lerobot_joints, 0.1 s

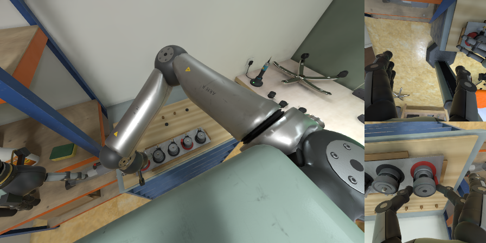R joints 96 -10 -117 112 -70 -24 121, 385 75 938, 35 4 -94, -2 100 3, 46, tips 0 -34 145, 23 89 139, 0 29 147, -23 90 139. L joints 137 68 -129 142 -81 15 -111, 347 314 1105, 0 0 -100, 0 -100 0, 126, tips 0 76 145, 23 -74 147, 0 -74 147, -23 -74 147. Torso joints 834. Base. Camera 120 -29 1551, 52 -26 -81, -43 -90 0
{"right_j1.pos": 96.2, "right_j2.pos": -10.5, "right_j3.pos": -117.5, "right_j4.pos": 112.4, "right_j5.pos": -69.9, "right_j6.pos": -23.7, "right_j7.pos": 121.4, "right_grip.pos": 37, "right_thumb_x.pos": 0.0, "right_thumb_y.pos": -34.5, "right_thumb_z.pos": 144.9, "right_index_x.pos": 23.0, "right_index_y.pos": 89.5, "right_index_z.pos": 138.9, "right_middle_x.pos": 0.0, "right_middle_y.pos": 29.4, "right_middle_z.pos": 146.6, "right_ring_x.pos": -23.0, "right_ring_y.pos": 89.6, "right_ring_z.pos": 138.6, "left_j1.pos": 137.5, "left_j2.pos": 67.9, "left_j3.pos": -128.8, "left_j4.pos": 141.7, "left_j5.pos": -81.1, "left_j6.pos": 14.9, "left_j7.pos": -110.8, "left_grip.pos": 100, "left_thumb_x.pos": 0.0, "left_thumb_y.pos": 75.7, "left_thumb_z.pos": 144.9, "left_index_x.pos": 23.0, "left_index_y.pos": -74.1, "left_index_z.pos": 146.5, "left_middle_x.pos": 0.0, "left_middle_y.pos": -74.1, "left_middle_z.pos": 146.5, "left_ring_x.pos": -23.0, "left_ring_y.pos": -74.1, "left_ring_z.pos": 146.5, "t1.pos": 834.2, "forward.pos": 0.0, "left.pos": 0.0, "turn_left.pos": 0.0}

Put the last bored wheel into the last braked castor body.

{"right_j1.pos": 94.9, "right_j2.pos": -10.7, "right_j3.pos": -118.6, "right_j4.pos": 111.4, "right_j5.pos": -69.1, "right_j6.pos": -24.7, "right_j7.pos": 120.7, "right_grip.pos": 38, "right_thumb_x.pos": 0.0, "right_thumb_y.pos": -35.6, "right_thumb_z.pos": 144.9, "right_index_x.pos": 23.0, "right_index_y.pos": 89.4, "right_index_z.pos": 138.8, "right_middle_x.pos": 0.0, "right_middle_y.pos": 30.1, "right_middle_z.pos": 146.4, "right_ring_x.pos": -23.0, "right_ring_y.pos": 90.0, "right_ring_z.pos": 138.4, "left_j1.pos": 137.5, "left_j2.pos": 67.9, "left_j3.pos": -128.8, "left_j4.pos": 141.7, "left_j5.pos": -81.1, "left_j6.pos": 14.9, "left_j7.pos": -110.8, "left_grip.pos": 100, "left_thumb_x.pos": 0.0, "left_thumb_y.pos": 75.8, "left_thumb_z.pos": 144.9, "left_index_x.pos": 23.0, "left_index_y.pos": -74.1, "left_index_z.pos": 146.5, "left_middle_x.pos": 0.0, "left_middle_y.pos": -74.1, "left_middle_z.pos": 146.5, "left_ring_x.pos": -23.0, "left_ring_y.pos": -74.1, "left_ring_z.pos": 146.5, "t1.pos": 834.2, "forward.pos": 0.0, "left.pos": 0.0, "turn_left.pos": 0.0}
